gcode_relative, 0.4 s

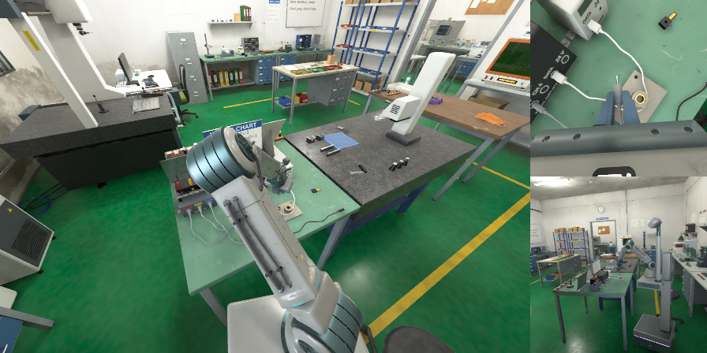R 576 -42 125, 36 -25 -90, -57 -82 1, 11. Base. Head -10 42. Camera 6 136 748, 73 -13 -67, -17 -98 0

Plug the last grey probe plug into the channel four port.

G91 G1 X15.8 Y29.0 Z-20.8 A-0.2 B0.1 C15.9 S0.1
